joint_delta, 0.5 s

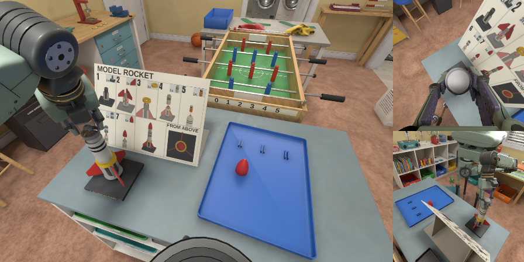R joints -108 105 58 124 83 95 -62, 546 295 245, 32 30 -90, 68 -74 0, 41. Torso joints 558. Base. Head 3 45. Camera 237 5 550, 70 4 -71, 6 -100 0

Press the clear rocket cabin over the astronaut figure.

R499496506505505497498489 E499500
